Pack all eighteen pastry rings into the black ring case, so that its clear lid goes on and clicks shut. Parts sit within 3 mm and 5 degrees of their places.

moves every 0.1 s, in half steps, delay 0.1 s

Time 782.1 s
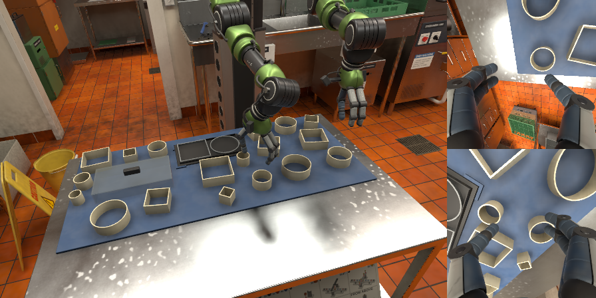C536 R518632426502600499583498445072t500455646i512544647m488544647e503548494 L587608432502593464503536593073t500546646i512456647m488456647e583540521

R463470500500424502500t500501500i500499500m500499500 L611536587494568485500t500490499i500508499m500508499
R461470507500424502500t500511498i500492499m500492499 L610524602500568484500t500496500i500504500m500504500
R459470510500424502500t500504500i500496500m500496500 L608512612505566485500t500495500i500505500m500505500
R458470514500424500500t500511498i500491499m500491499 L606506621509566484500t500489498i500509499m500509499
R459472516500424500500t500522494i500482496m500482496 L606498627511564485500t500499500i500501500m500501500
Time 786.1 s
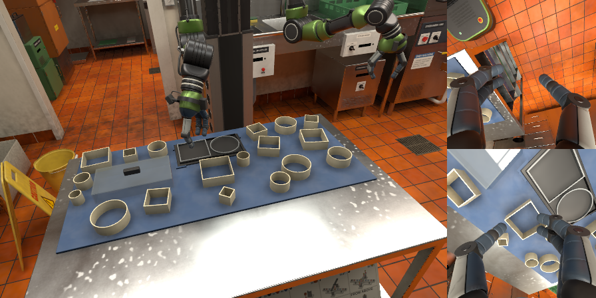C536 R465614424500600500537500593049t500467645i512533647m488533647e459576524 L641608508500600500598500479057t500538645i512464647m488464647e570579574

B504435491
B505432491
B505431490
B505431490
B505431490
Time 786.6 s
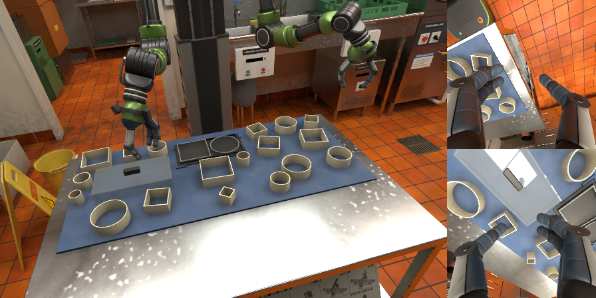C536 R431614414500600500540500592049t500467645i512533647m488533647e431576515 L609608492500600500597500476057t500538645i512464647m488464647e544579562

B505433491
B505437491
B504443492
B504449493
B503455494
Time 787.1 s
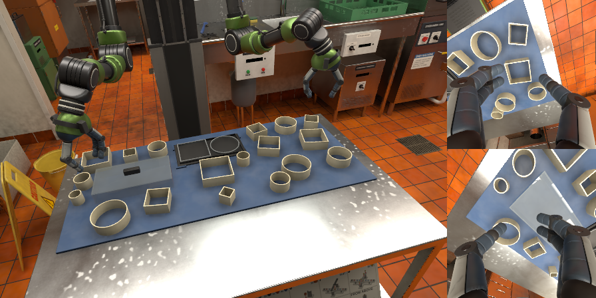C536 R392614403500600500543500590049t500467645i512533647m488533647e393576503 L572608475500600500596500473057t500538645i512464647m488464647e507579546

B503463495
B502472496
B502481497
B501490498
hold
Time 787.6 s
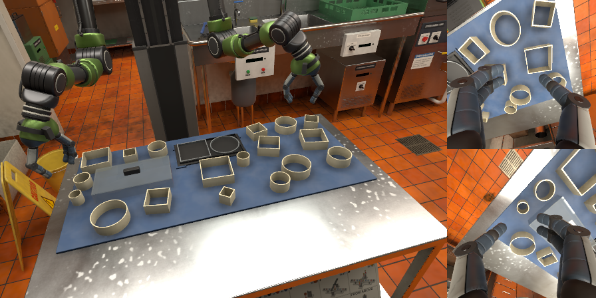C536 R378614399500600500544500590049t500467645i512533647m488533647e380576500 L559608469500600500596500472057t500538645i512464647m488464647e495579541

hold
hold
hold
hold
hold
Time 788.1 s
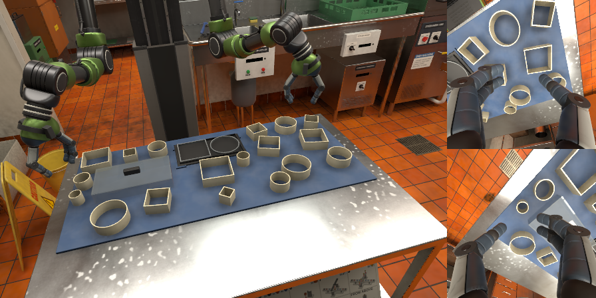C536 R379614399500600500544500590049t500467645i512533647m488533647e379576499 L560608469500600500596500472057t500538645i512464647m488464647e494579541

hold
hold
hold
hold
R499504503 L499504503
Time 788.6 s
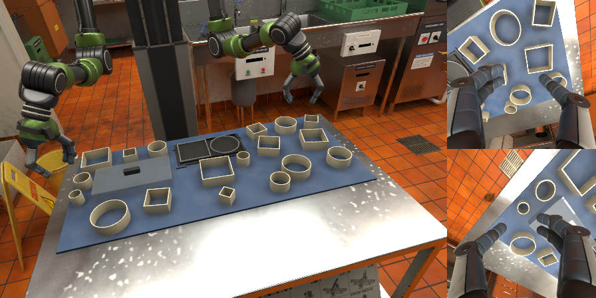C536 R378614399500600500544500590049t500467645i512533647m488533647e379576499 L559608469500600500596500472057t500538645i512464647m488464647e494579541

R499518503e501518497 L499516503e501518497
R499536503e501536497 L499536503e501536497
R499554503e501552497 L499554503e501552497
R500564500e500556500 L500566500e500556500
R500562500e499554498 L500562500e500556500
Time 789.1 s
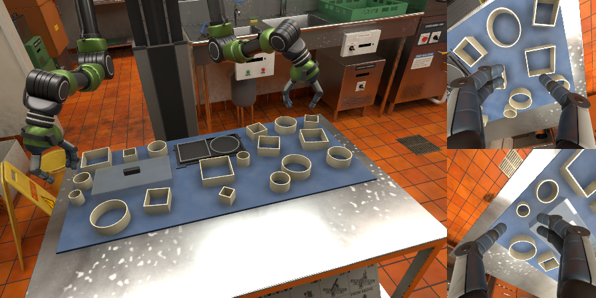C536 R378621399500600500544500590049t500467645i512533647m488533647e379581499 L559615469500600500596500472057t500538645i512464647m488464647e494584541

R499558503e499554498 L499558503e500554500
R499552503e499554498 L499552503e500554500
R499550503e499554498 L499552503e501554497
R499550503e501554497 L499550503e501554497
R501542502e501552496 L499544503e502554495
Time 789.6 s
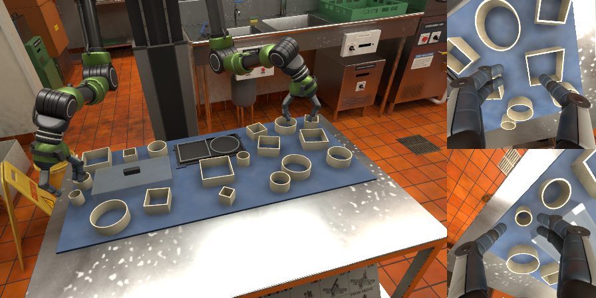C536 R378633399500600500544500590049t500467645i512533647m488533647e379592500 L559627469500600500596500472057t500538645i512464647m488464647e494595541

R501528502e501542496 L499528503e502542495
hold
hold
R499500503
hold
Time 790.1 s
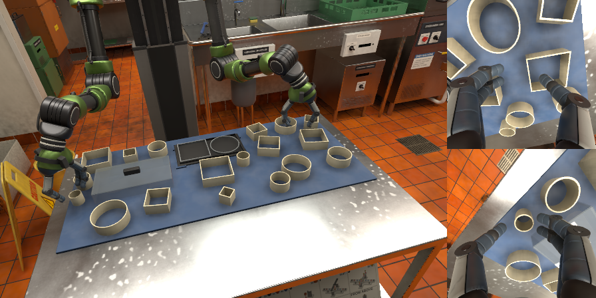C536 R378638399500600500544500590049t500467645i512533647m488533647e379600499 L559632469500600500596500472057t500538645i512464647m488464647e494603541

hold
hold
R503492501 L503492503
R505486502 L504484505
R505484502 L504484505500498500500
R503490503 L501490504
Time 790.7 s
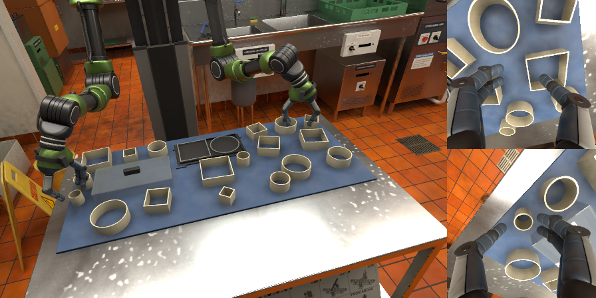C536 R379636399500600500544500590049t500467645i512533647m488533647e379600499 L560630469500600500596500472057t500538645i512464647m488464647e495603540

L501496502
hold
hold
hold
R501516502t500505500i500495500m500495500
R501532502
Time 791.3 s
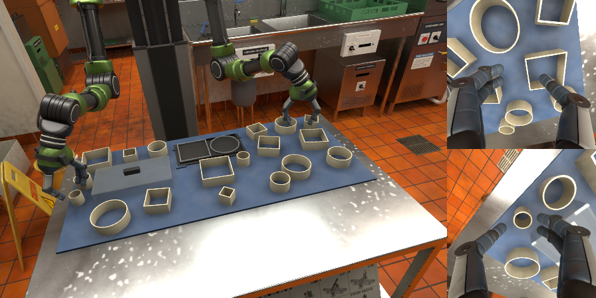C536 R379636399500600500544500590049t500467645i512532647m488532647e379600499 L560630469500600500596500472057t500538645i512464647m488464647e495603540

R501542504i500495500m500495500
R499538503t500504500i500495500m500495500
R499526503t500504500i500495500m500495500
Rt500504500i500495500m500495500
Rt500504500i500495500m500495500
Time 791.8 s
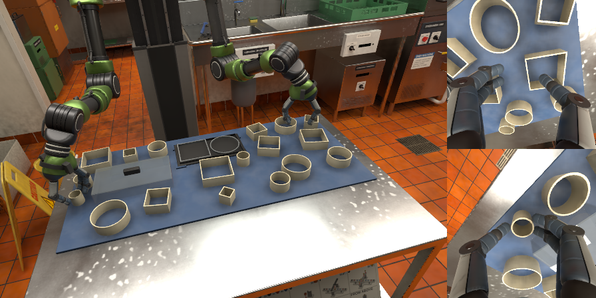C536 R379643399500600500544500590034t500474645i512525647m488525647e379600500 L560630469500600500596500472057t500538645i512464647m488464647e495603540

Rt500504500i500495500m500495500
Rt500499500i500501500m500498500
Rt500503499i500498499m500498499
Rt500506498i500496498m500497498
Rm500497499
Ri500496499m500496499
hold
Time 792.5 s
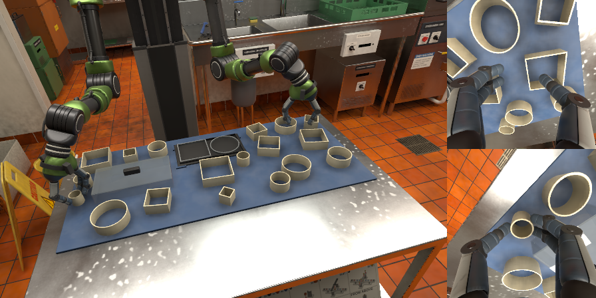C536 R379643399500600500544500590029t500476645i512522646m488522646e379600500 L560630469500600500596500472057t500538645i512464647m488464647e495603540

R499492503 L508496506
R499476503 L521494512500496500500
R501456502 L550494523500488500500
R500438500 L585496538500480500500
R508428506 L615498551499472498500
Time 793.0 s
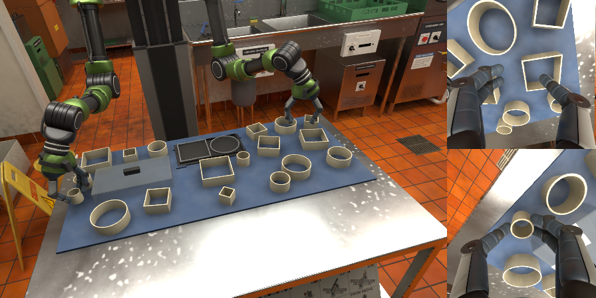C536 R379640399500600500544500590029t500476645i512522646m488522646e379600500 L563629471499600500597500474057t500538645i512464647m488464647e496602539

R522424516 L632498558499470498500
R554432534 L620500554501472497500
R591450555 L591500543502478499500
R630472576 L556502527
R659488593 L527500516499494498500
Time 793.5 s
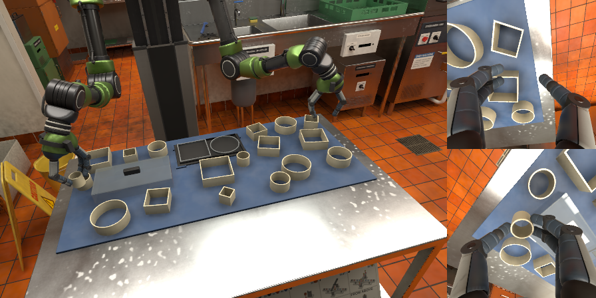C536 R387626403500600500544500590029t500476645i512522646m488522646e381600500 L587629480500600500600500493057t500538645i512464647m488464647e507600535

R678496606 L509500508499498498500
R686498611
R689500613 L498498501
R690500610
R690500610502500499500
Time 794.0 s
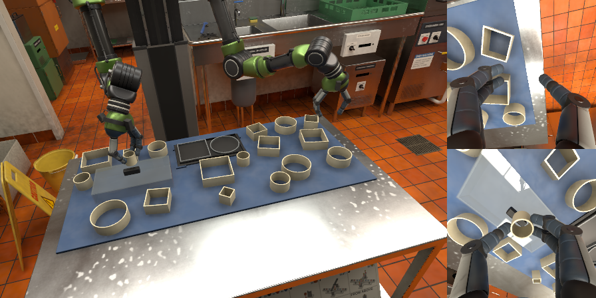C536 R423625424499600499544501590029t500476645i512522646m488522646e389602509 L591630482500600500600500496057t500538645i512464647m488464647e508599535

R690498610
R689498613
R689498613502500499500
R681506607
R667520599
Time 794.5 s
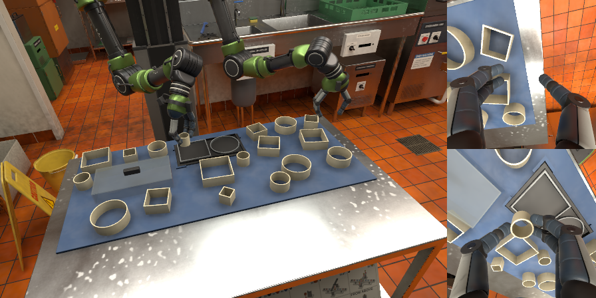C536 R463625446499600500544501590029t500476645i512522646m488522646e404598509 L591630482500600500600500496057t500538645i512464647m488464647e508599535

R636528582
R599526559
R559518537
hold
hold
